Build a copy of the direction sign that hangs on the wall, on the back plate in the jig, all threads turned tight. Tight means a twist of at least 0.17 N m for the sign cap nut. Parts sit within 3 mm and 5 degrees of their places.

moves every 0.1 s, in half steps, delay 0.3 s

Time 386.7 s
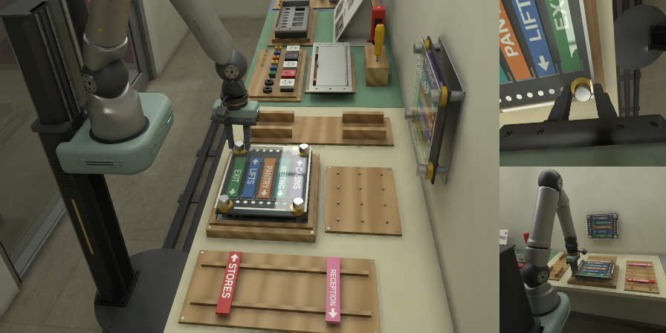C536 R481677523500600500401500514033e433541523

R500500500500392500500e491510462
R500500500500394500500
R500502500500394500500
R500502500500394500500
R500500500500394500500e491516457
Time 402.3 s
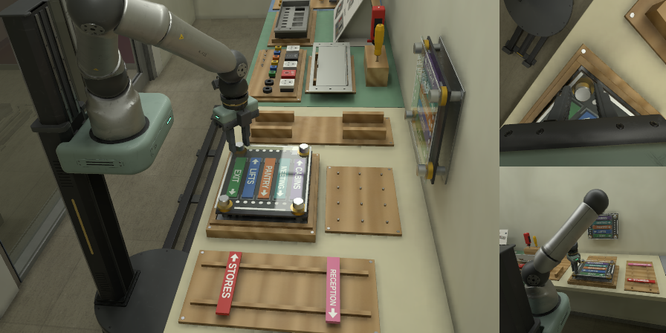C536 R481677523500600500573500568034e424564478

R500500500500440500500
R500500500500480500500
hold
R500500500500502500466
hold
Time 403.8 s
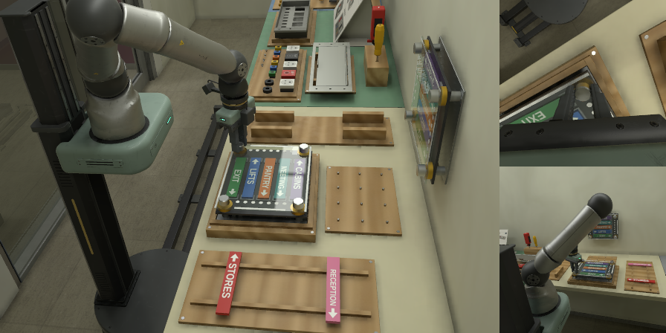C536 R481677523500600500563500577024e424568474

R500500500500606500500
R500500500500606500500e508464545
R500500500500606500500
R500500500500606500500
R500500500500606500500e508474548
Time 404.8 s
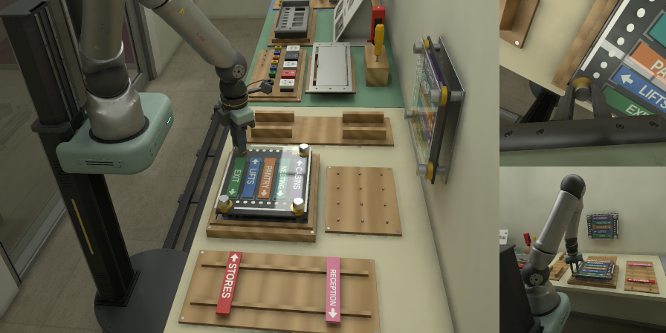C536 R481677523500600500538500407024e428548500

R500498500500606500500
R500498500500606500500
R500498500500606500500e506492529
R500498500500606500500
R500498500500606500500
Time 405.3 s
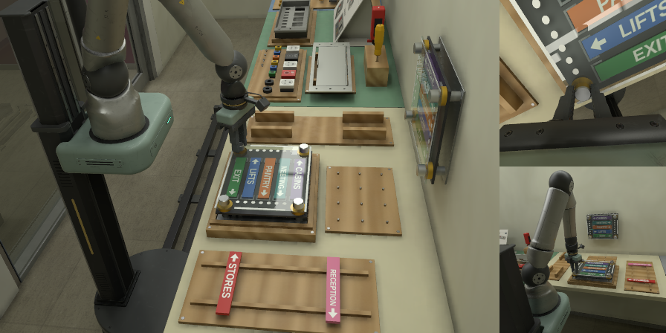C536 R481677523500600500439500421024e431544512

R500498500500606500500
R500498500500606500500
R500498500500606500500
R500498500500600500500e502496521
R500498500500560500500
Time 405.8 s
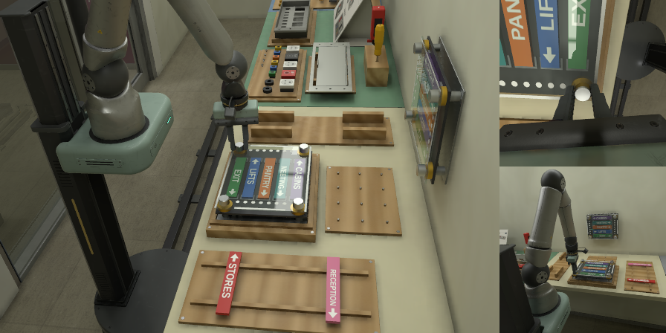C536 R481677523500600500400500501024e433542521

R500498500500520500500
hold
hold
hold
hold
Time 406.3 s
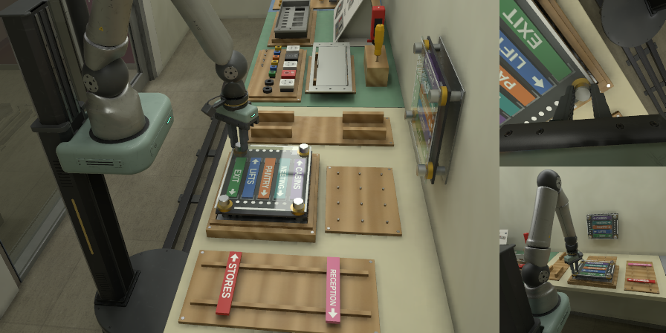C536 R481677523500600500424500565024e434541526

hold
R500496500
hold
hold
R500496500500500500510
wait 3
R500502500500474500500
R499502501500430500500
R500502500500402500500
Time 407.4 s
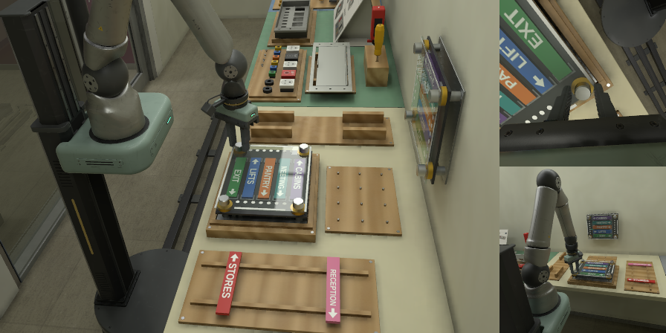C536 R481677523500600500424500564034e434541526

R500500500500396500500e493504469
R500500500500394500500
R499500499500394500500
R500500500500394500500
R500500500500394500500e493508464
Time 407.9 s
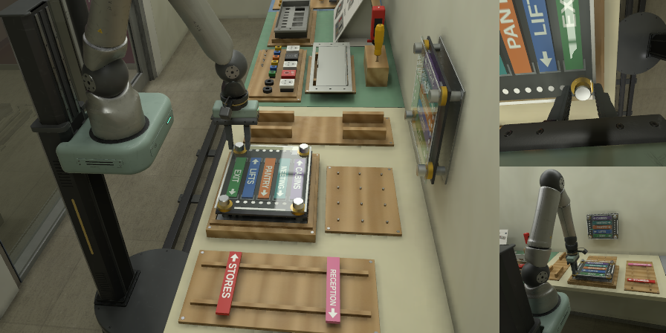C536 R481677523500600500400500504034e433542521

R500500500500392500500
R500500500500394500500
R500500500500394500500e491514459
R500500500500394500500
R500500500500394500500e491518457
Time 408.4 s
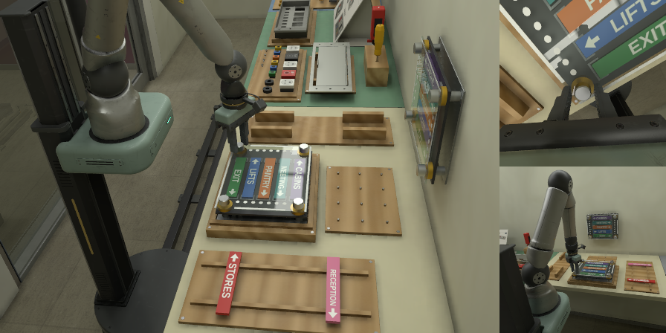C536 R481677523500600500446500416034e431543512

R500500500500394500500
R500502500500394500500e491524451
R500502500499394499500
R500500500499394499500e491528451
R500500500500394500500
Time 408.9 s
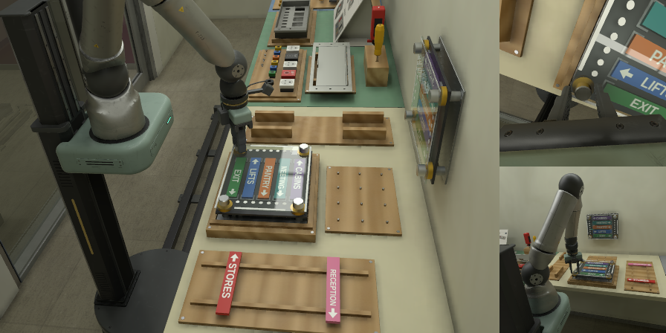C536 R481677523500600500544500410034e428548500

R500500500500394500500
R500500500500394500500e492536452
R499500501499394501500
R500500500500394500500e494540454
R500500500500394500500
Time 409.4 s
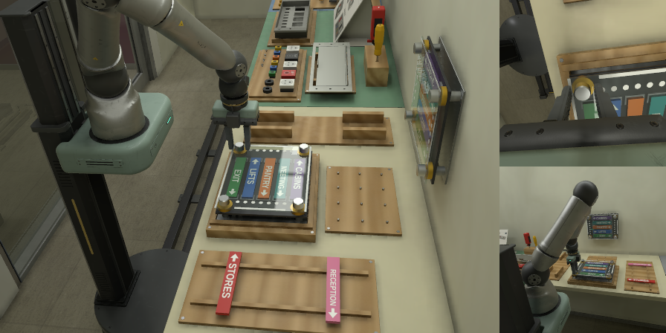C536 R481677523500600500600500492034e425556487

R499502499499394499500e494542459
R500502500499394499500
R500500500500394500500
R501500501500418500500
R500500500500462500500
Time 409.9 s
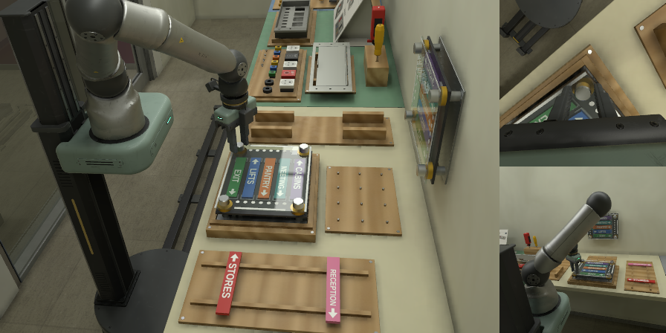C536 R481677523500600500566500575034e424567474

hold
R500500500500500500500
R500500500500500500466
R500500500
hold
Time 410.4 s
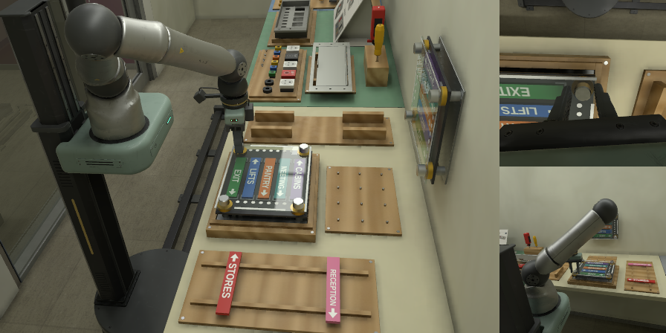C536 R481677523500600500503500600034e423573469

hold
R500500500500524500500e499498501
R500500500500568500500
R500500500501598501500
R500500500500606500500e504462531
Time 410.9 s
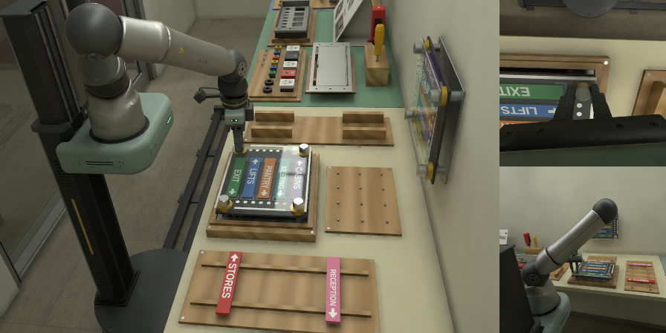C536 R481677523500600500503500600024e423573470

R500500500500606500500
R500500500500608500500
R500500500500608500500
R500500500500606500500e506462544
R500500500500606500500
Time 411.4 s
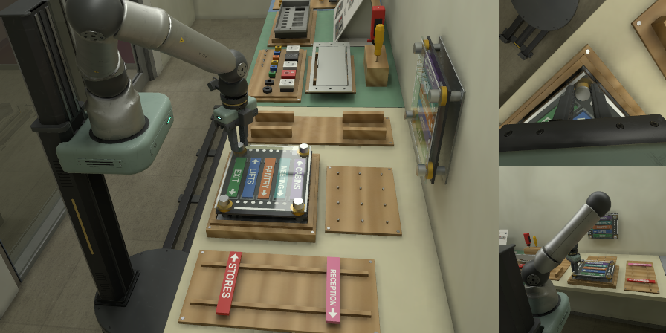C536 R481677523500600500578500563024e424565477

R500500500500606500500
R500500500500606500500e508468548
R500500500500606500500
R500500500500606500500
R500500500499606501500e509478546
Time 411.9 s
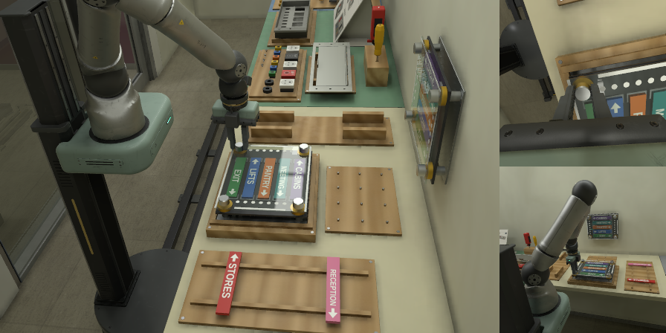C536 R481677523500600500594500465024e426554490

R500500500499606501500
R500500500500608500500
R500500500500610500500
R499498501500610500500e506486538
R500498500500608500500
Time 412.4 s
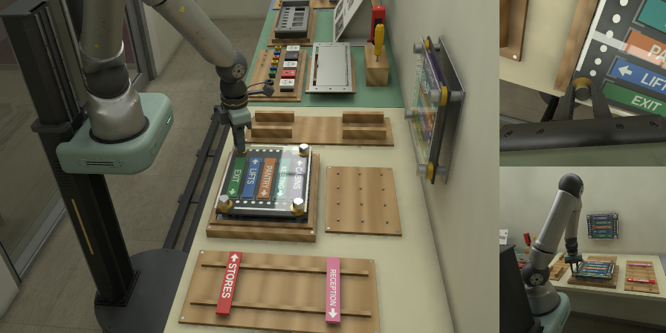C536 R481677523500600500528500404024e429547503

R500498500500608500500
R500498500500608500500
R500498500500608500500
R500500500500608500500
R500500500499608499500e504494525
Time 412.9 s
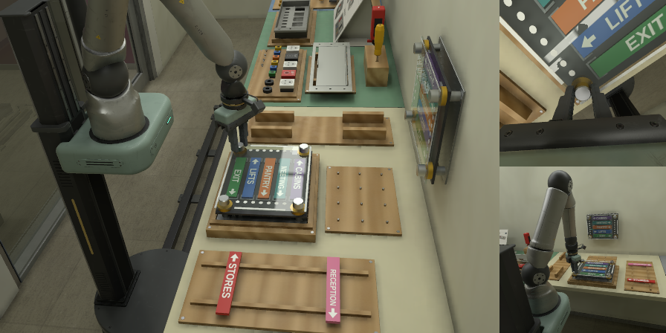C536 R481677523500600500425500434025e431543514

R500500500500610500500
R500500500501610499500
R500500500500584500500
R500500500500538500500
R500500500500510500500
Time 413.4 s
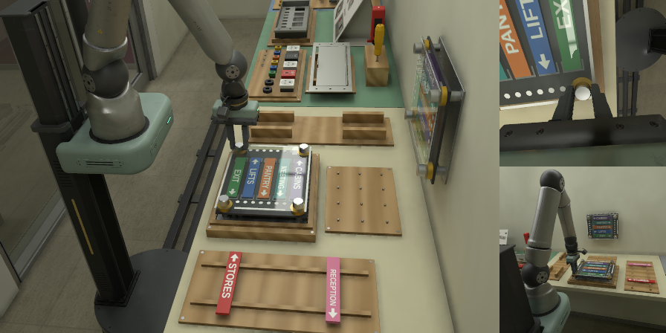C536 R481677523500600500402500521025e433541523

hold
hold
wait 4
R499502499500502500510
hold
hold
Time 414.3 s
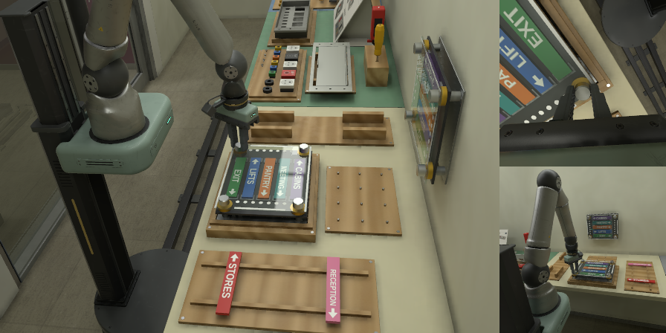C536 R481677523500600500423500564024e434541526

hold
R500500500500478500500
R500500500500438500500
R500492500500434500500
R500482500500466500500
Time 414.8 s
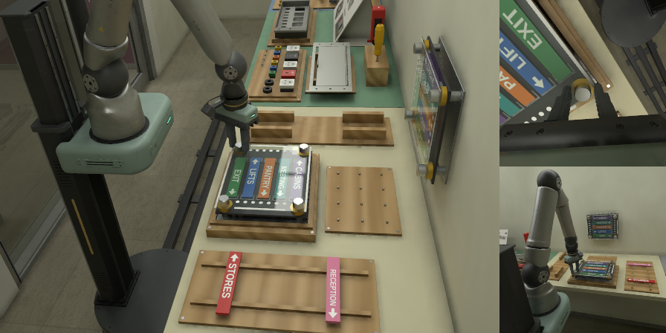C536 R481677523500600500423500564034e434541525

R497466494500492500503
R489450482500500500500
R475444459500500500509
R460452434500500500500
R452460419500500500508
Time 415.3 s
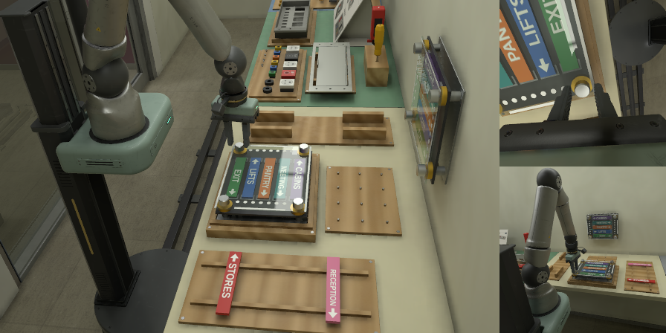C536 R480673522500600500405500532036e429540525

R448462415
R449460416500500500509
R449460416
R449462413499500501509
R449462413
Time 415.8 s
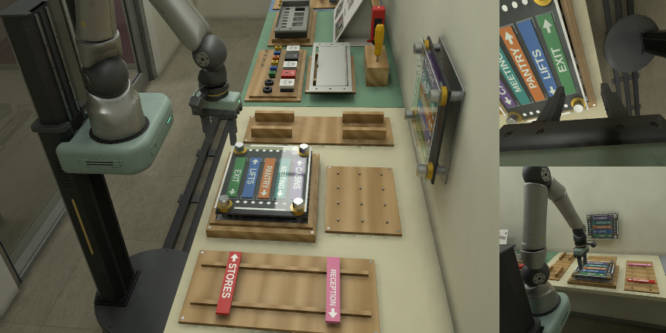C536 R470660504501600500405501532053e414535530

R451464420499502501507
R459466430
R468474443
R479484464
R488492481
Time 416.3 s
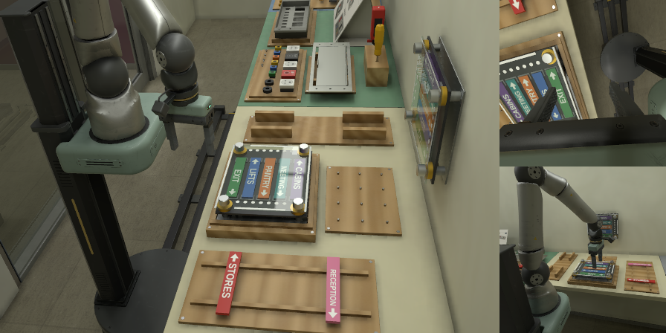C536 R455649481501600500405501532078e407533532

hold
R499500499500500500503
hold
hold
hold
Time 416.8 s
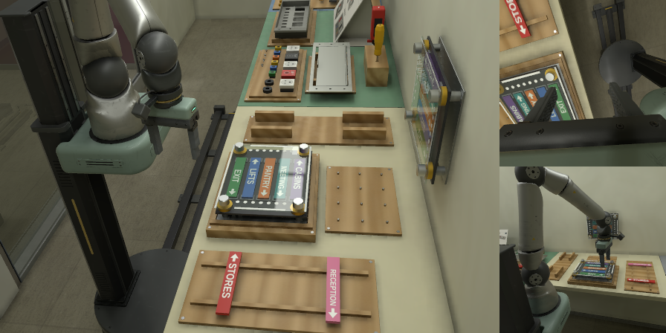C536 R450645472500600500405500532078e406533531

hold
hold
hold
hold
hold
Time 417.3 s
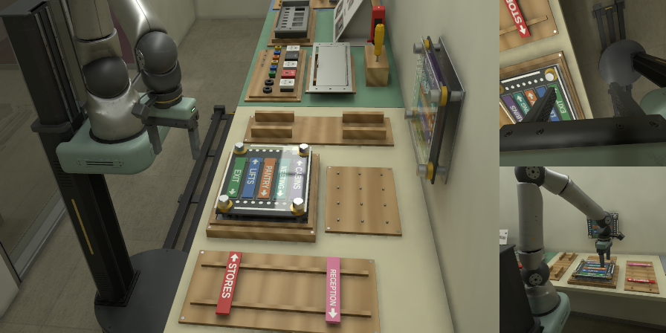C536 R450645472501600500405501532081e406533531

hold
hold
hold
hold
hold
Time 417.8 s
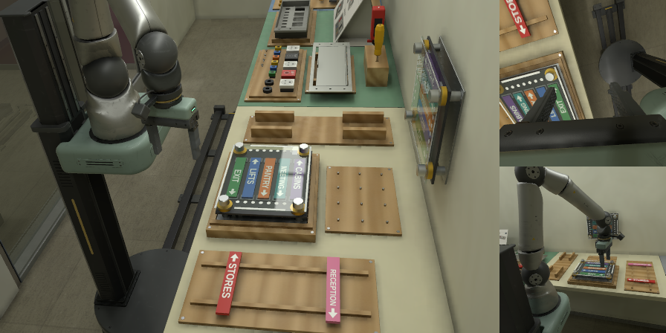C536 R450645472501600500405501532081e406533531

done
